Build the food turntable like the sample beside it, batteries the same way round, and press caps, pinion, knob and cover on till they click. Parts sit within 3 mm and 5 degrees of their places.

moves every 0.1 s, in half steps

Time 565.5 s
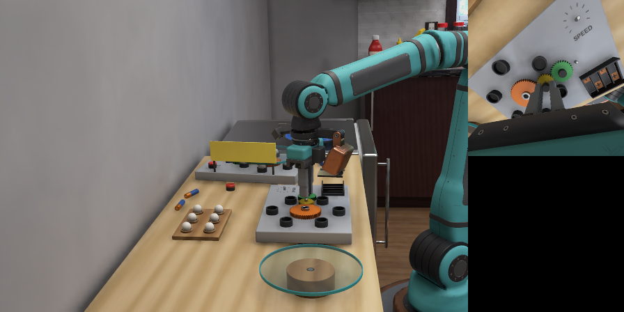C516 R535619566500600500553500585015

R502506499
R502508499
R501510502
R501510502
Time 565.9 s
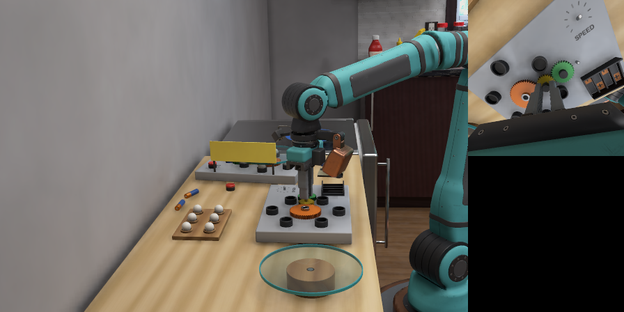C516 R535620566500600500553500585015

R501512502
R502508499
hold
hold
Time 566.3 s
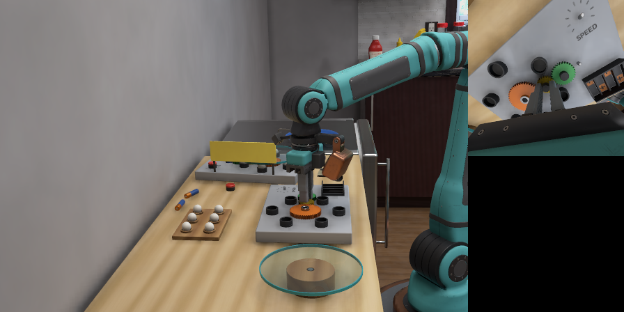C516 R535622566500600500553500585015

hold
R503508501
R503516501
R503524501
R503530501
R503530501
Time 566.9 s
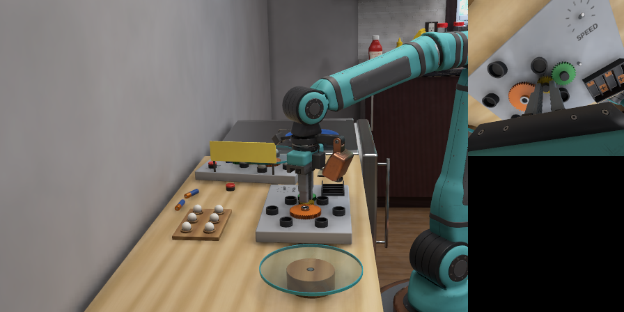C516 R535622566499600499553501585015

hold
hold
R503516501
R503508501
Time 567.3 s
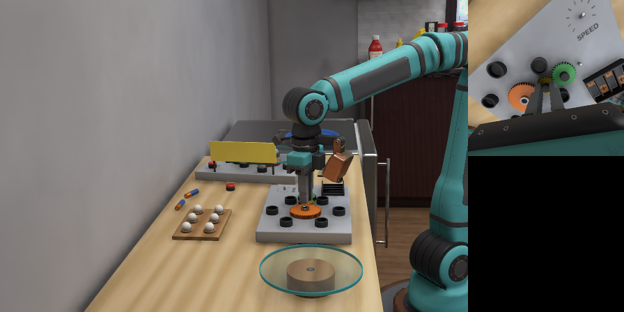C516 R535623566499600500553501585015

R503500501
R503494501
hold
R503492501
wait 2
R503496501
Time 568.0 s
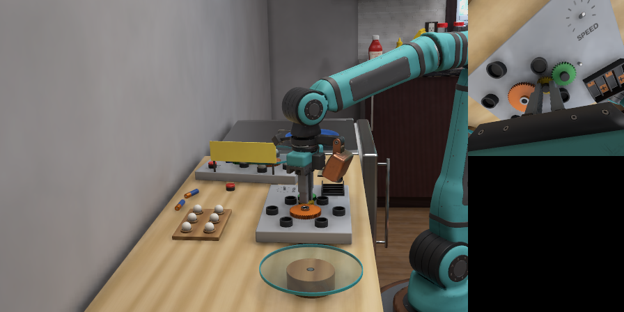C516 R535623566500600500553500585014

R503496501500500500510
R503498501500500500507
hold
hold
R500496500
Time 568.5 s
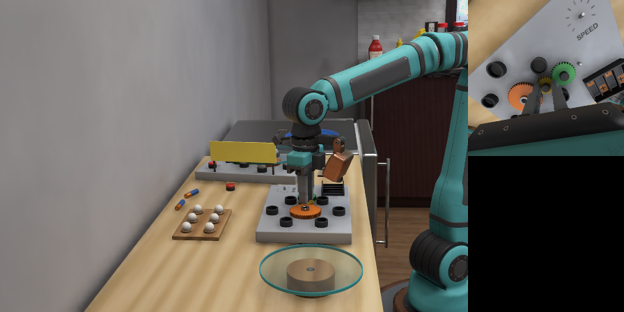C516 R535623566500600500553500585021

R501484502
R502472503
R506466517500504500500
R510468534500510500500
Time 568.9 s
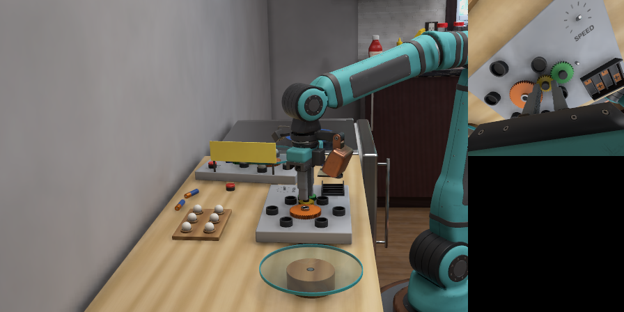C516 R535620567500600500553500585021

R517478565500520500500
R524488592500526500500
R531494622501534502500
R534498645501540502500
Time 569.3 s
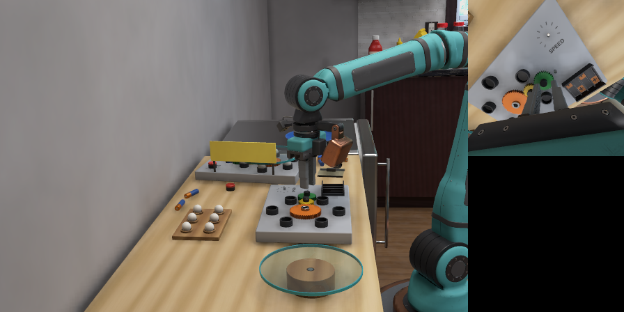C516 R538617580500600499564501577021

R537498657501544502500
R539498661501546499504
R539498657501546499500
R538500655503544500504
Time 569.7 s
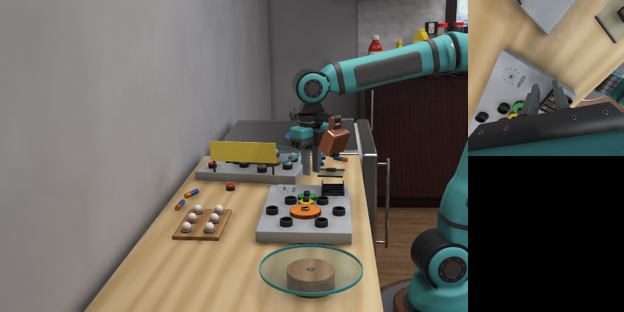C516 R544617605500600499581501558025

R538498653503544500500
R538498654503544499500
R537500653503544499503
R537502652503544499500
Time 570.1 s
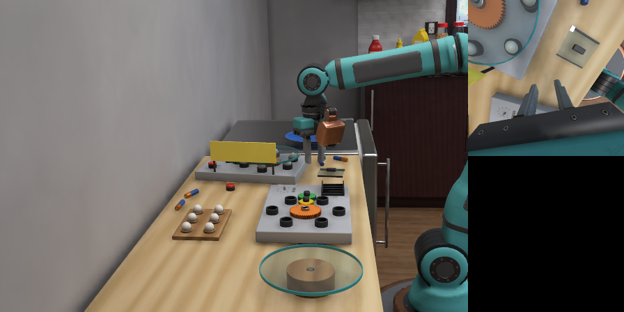C516 R549617627500600499592501539033

R539504653503544499503
R538508655503544499500
R538514658504544499500
R539522660504544499500
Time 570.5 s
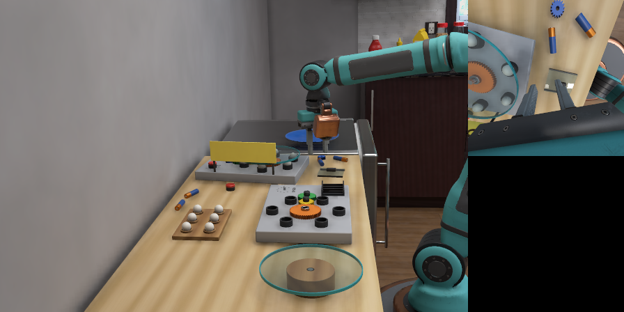C516 R555618652500600498599501516036

R539526656504544501500
R535528639502540500500
R528526614502532500500
R521520581502524498500
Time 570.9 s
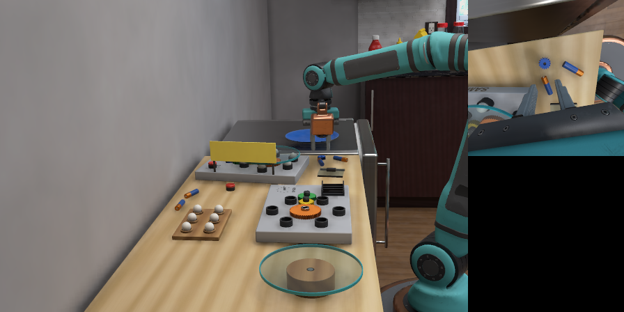C516 R561623679499600499599501490036

R514514553
R508506527502508500500
R504502512
hold
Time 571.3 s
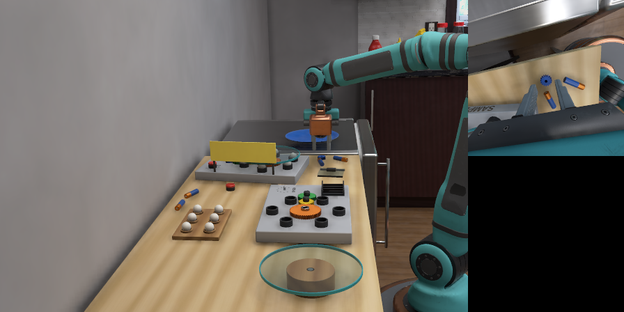C516 R563625685500600500599500483036

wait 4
R502498498
hold
hold
hold
R500508498500502500500
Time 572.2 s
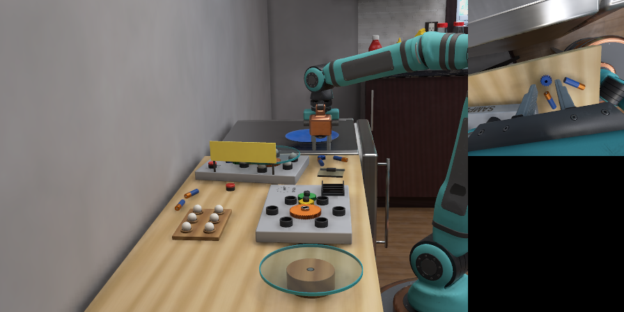C516 R563625685500600500599500483036

R502518498
R502530498500504500500
R502534498
R502530500
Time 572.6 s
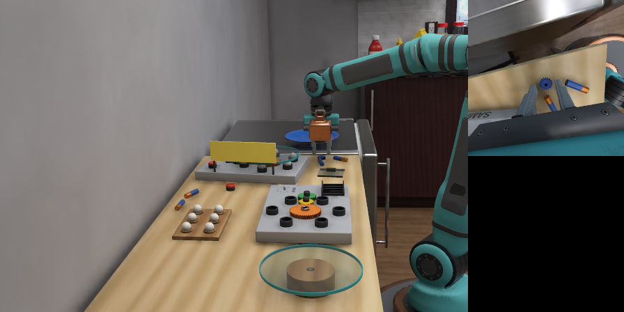C516 R563629685500600500598500481036

R500524500
R502514500
R502506498500500500464
R502500498
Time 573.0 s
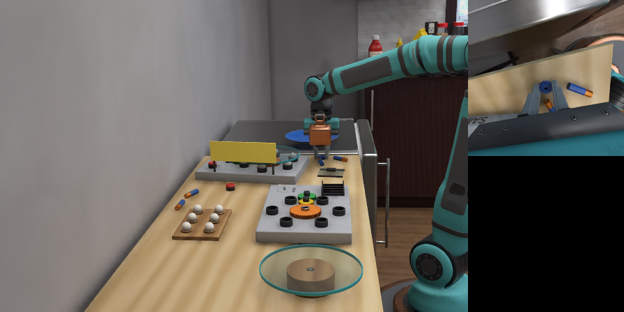C516 R563632685500600500598500481022

hold
hold
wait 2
R500470490
R495444476
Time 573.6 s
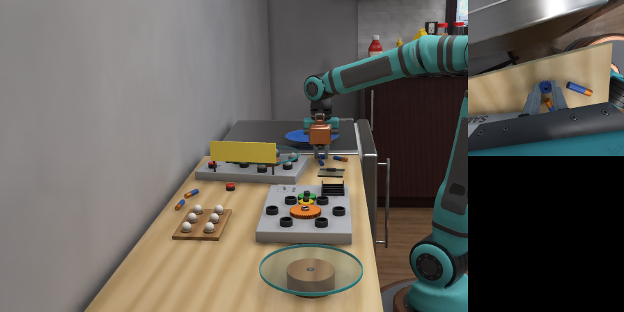C516 R562631685500600500598500481021

R491422451
R484424426
R475444393
R470470367
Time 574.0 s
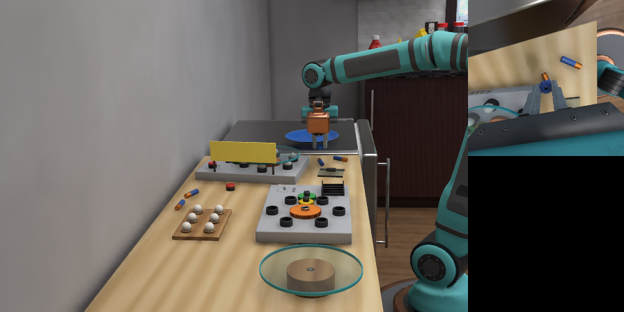C516 R559620672500600500598500481021

R466490348
R465500342498498500500
R463502342
R464502344
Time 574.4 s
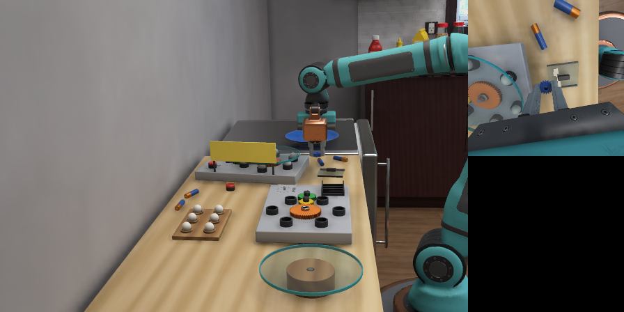C516 R553619647500600501598500482021

R465502346
R465502348
R465502348
R466502348498498502500
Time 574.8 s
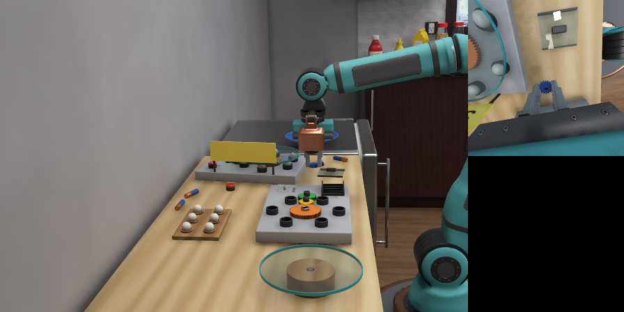C516 R547620622500600501598500482021

R465502346
R465502344
R465502348
R470502365
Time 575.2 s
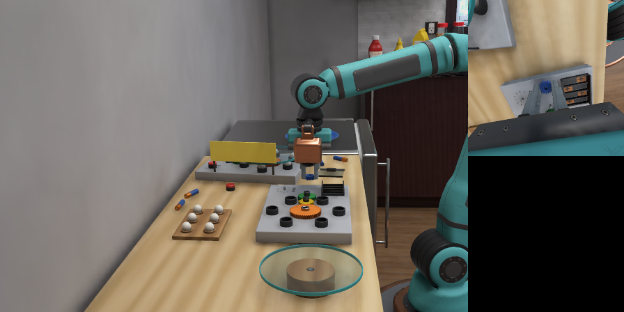C516 R541620598500600501598501483021

R476502390
R484502422
R489500451
R495500474
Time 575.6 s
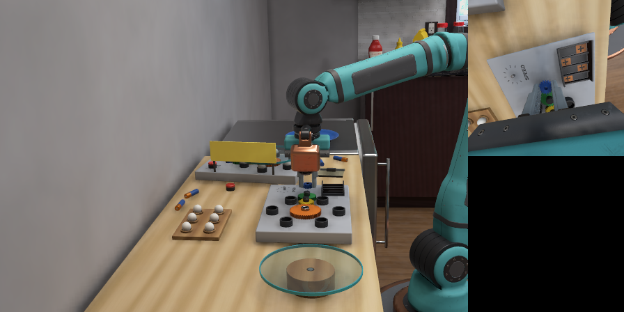C516 R539620585499600501598501483021

R498500490498498500500
hold
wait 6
R502498502
hold
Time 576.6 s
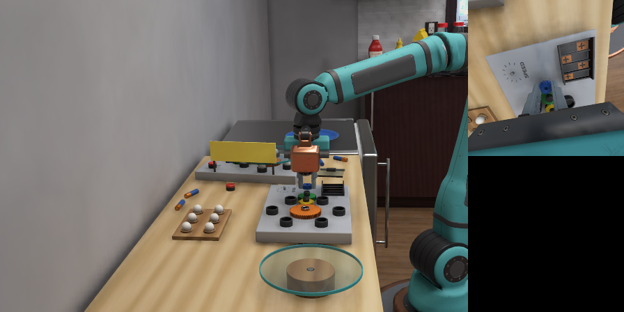C516 R538621584499600500599501483021

hold
hold
R502502500
R502504502
R502508502
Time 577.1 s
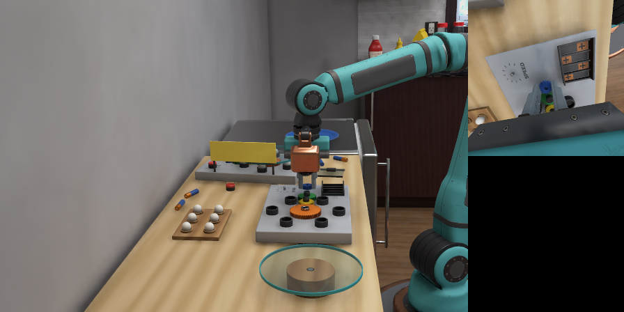C516 R538621584499600500599501483021

R502510502
R502514500
R502516500
R502514500
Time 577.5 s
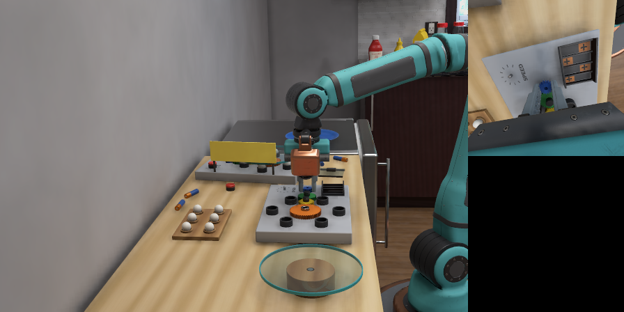C516 R538623585500600500599500483021

R502508500
hold
R502500500
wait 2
R502508500
R502516500
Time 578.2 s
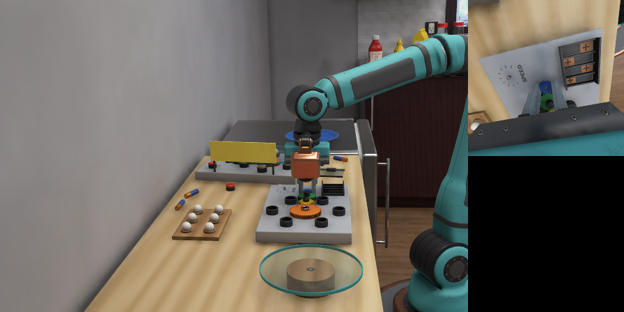C516 R538625585499600500599501483021

R502524500
R502530500
R502530500
hold
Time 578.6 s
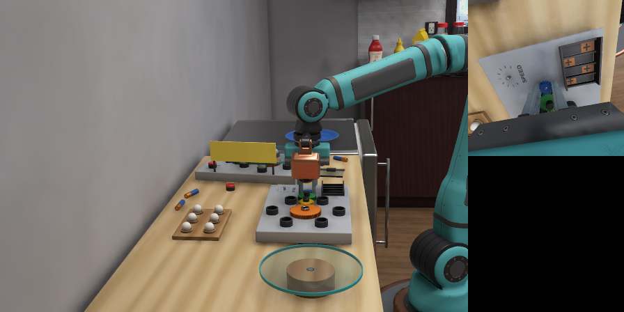C516 R538625584499600500599501483022

hold
R502516500500500500500
R502508500
R502500500
R502494500
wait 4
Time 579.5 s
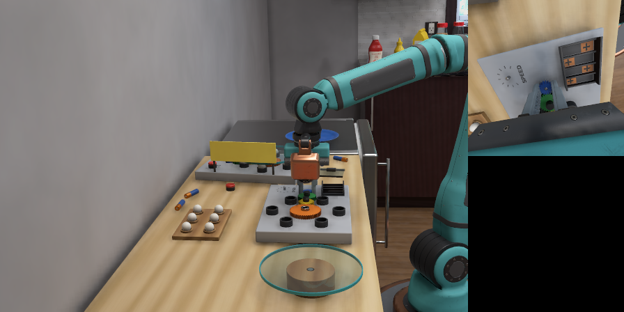C516 R538625584500600500599500483021

R502498500500500500510
R502498500500500500508
hold
hold
hold
